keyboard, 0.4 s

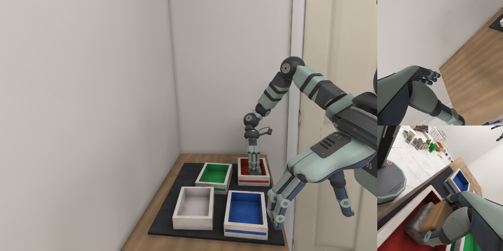R 261 475 1017, 0 100 0, -18 0 -98, 61, tips 12 4 104, 17 77 105, 3 77 105, -10 72 102. L 154 217 304, 0 100 0, 100 0 -3, 81, tips 13 10 103, 18 -89 104, 3 -89 105, -11 -90 102. Base. Camera 547, -2 26 96, 100 7 0

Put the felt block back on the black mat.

R> a18 w12 x15
